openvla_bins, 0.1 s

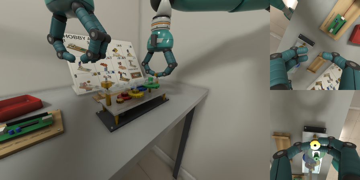R 84 -52 342, 2 94 34, 77 21 -61, 15, tips 0 -18 129, 12 15 130, -12 14 130. L -120 -60 199, -1 94 34, -95 -11 28, 33, tips 0 26 129, 12 -25 131, -12 -25 131. Base. Camera 938, 0 -94 -34

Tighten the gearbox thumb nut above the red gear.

128 128 128 128 128 128 1 128 128 128 128 128 128 128 128 128 139 130 128 128 120 124 68 128 128 128 128 128 128 128 128 128 128 128 128
